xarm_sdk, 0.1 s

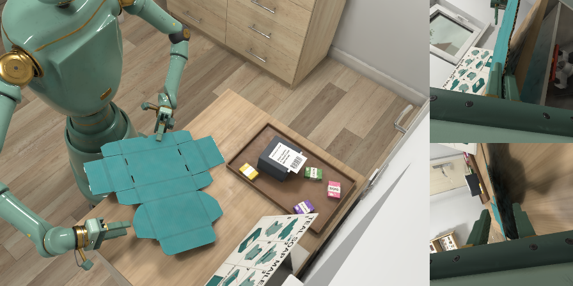R 577 -378 892, 49 76 -42, -20 -38 -91, 37. L 426 -25 825, 48 -87 12, -18 -23 -96, 3. Base. Camera 1039 -605 2061, -29 46 -84, 83 56 2
right.set_servo_cartesian([577.5, -378.0, 892.0, -115.1, -1.9, -31.7])
right.set_gripper_position(286)
left.set_servo_cartesian([425.5, -25.5, 824.9, -82.8, -15.2, -153.0])
left.set_gripper_position(20)
base.move(0.0, 0.0, 0.0)

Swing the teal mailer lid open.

right.set_servo_cartesian([578.4, -375.7, 891.6, -115.1, -1.9, -31.7])
left.set_servo_cartesian([425.4, -25.6, 824.4, -82.7, -16.0, -153.1])
left.set_gripper_position(0)
base.move(0.1, 0.1, 0.0)
